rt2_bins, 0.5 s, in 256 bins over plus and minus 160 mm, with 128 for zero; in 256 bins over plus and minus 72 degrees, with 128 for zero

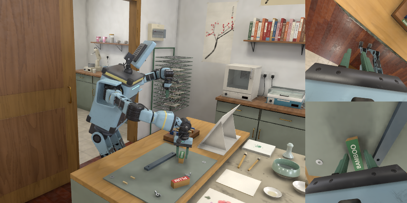R 585 -385 36, 0 0 -100, -100 -2 0, 45. L 341 307 241, 0 0 -100, 1 -100 0, 30. Base. Camera 717 -1746 742, -23 94 -26, 97 25 4

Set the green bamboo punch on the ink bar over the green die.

0 128 128 128 128 128 128 207 128 128 128 128 128 128 185 128 128 128
